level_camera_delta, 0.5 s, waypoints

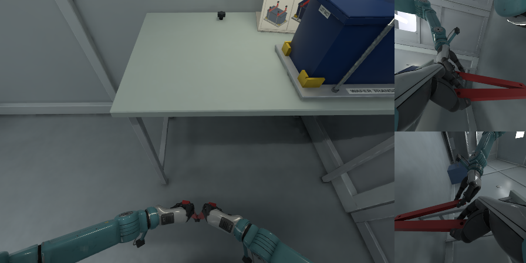R 54 692 135, -18 77 61, -92 -34 17, 12, tips 17 29 124, 16 67 125, 6 45 62. L -40 691 142, 34 75 57, -94 31 16, 13, tips 16 -26 125, 16 -64 125, 6 -45 62. Base. Head 0 55. Camera 1054, 0 82 57, 100 0 0

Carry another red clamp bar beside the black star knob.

R500466500500500501488t503517495i502484495 L500466499500500499487t504482496i502516494m500500500 B500500500
